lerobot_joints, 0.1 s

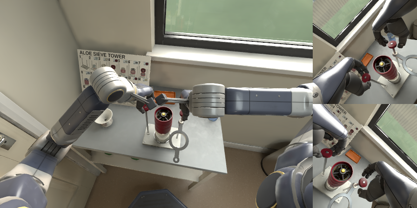R joints 44 89 -88 130 53 -95 93, 402 -139 246, 0 0 -100, 99 -17 0, 38, tips 15 20 124, 23 73 125, 6 74 126, -10 40 64, -21 39 59. L joints 21 53 -58 112 39 -96 27, 440 7 243, -1 -1 -100, -82 57 0, 21, tips 16 -29 124, 24 -65 125, 5 -65 125, -10 -43 56, -22 -42 51. Torso joints 608. Base. Head -5 52. Camera 108 -7 683, 62 -6 -78, -9 -100 0
{"right_j1.pos": 44.5, "right_j2.pos": 88.9, "right_j3.pos": -88.1, "right_j4.pos": 129.7, "right_j5.pos": 53.3, "right_j6.pos": -94.7, "right_j7.pos": 92.6, "right_grip.pos": 40, "right_thumb_x.pos": 15.3, "right_thumb_y.pos": 20.2, "right_thumb_z.pos": 124.3, "right_index_x.pos": 23.3, "right_index_y.pos": 72.9, "right_index_z.pos": 125.0, "right_middle_x.pos": 6.4, "right_middle_y.pos": 73.8, "right_middle_z.pos": 125.7, "right_ring_x.pos": -9.8, "right_ring_y.pos": 40.5, "right_ring_z.pos": 64.4, "right_little_x.pos": -21.1, "right_little_y.pos": 38.7, "right_little_z.pos": 59.3, "left_j1.pos": 20.6, "left_j2.pos": 52.7, "left_j3.pos": -58.3, "left_j4.pos": 112.1, "left_j5.pos": 39.4, "left_j6.pos": -95.7, "left_j7.pos": 27.1, "left_grip.pos": 21, "left_thumb_x.pos": 15.6, "left_thumb_y.pos": -29.1, "left_thumb_z.pos": 123.8, "left_index_x.pos": 24.2, "left_index_y.pos": -64.9, "left_index_z.pos": 124.9, "left_middle_x.pos": 5.2, "left_middle_y.pos": -64.6, "left_middle_z.pos": 124.5, "left_ring_x.pos": -10.4, "left_ring_y.pos": -42.5, "left_ring_z.pos": 55.8, "left_little_x.pos": -21.9, "left_little_y.pos": -41.8, "left_little_z.pos": 51.1, "t1.pos": 607.9, "forward.pos": 0.0, "left.pos": 0.0, "turn_left.pos": 0.0, "pan.pos": -5.1, "tilt.pos": 51.6}

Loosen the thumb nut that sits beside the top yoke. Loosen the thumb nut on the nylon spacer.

{"right_j1.pos": 44.6, "right_j2.pos": 88.8, "right_j3.pos": -87.9, "right_j4.pos": 129.5, "right_j5.pos": 53.5, "right_j6.pos": -94.5, "right_j7.pos": 92.2, "right_grip.pos": 40, "right_thumb_x.pos": 15.9, "right_thumb_y.pos": 20.6, "right_thumb_z.pos": 124.3, "right_index_x.pos": 23.3, "right_index_y.pos": 72.8, "right_index_z.pos": 125.0, "right_middle_x.pos": 6.4, "right_middle_y.pos": 73.8, "right_middle_z.pos": 125.7, "right_ring_x.pos": -9.9, "right_ring_y.pos": 40.5, "right_ring_z.pos": 65.8, "right_little_x.pos": -21.4, "right_little_y.pos": 38.9, "right_little_z.pos": 58.5, "left_j1.pos": 20.6, "left_j2.pos": 52.7, "left_j3.pos": -58.3, "left_j4.pos": 111.9, "left_j5.pos": 39.4, "left_j6.pos": -95.5, "left_j7.pos": 26.9, "left_grip.pos": 6, "left_thumb_x.pos": 17.7, "left_thumb_y.pos": -60.3, "left_thumb_z.pos": 110.7, "left_index_x.pos": 21.7, "left_index_y.pos": -49.6, "left_index_z.pos": 119.9, "left_middle_x.pos": 5.2, "left_middle_y.pos": -51.4, "left_middle_z.pos": 119.3, "left_ring_x.pos": -9.8, "left_ring_y.pos": -42.1, "left_ring_z.pos": 55.9, "left_little_x.pos": -21.4, "left_little_y.pos": -41.4, "left_little_z.pos": 51.6, "t1.pos": 607.9, "forward.pos": -0.2, "left.pos": 0.1, "turn_left.pos": 0.0, "pan.pos": -5.1, "tilt.pos": 51.6}
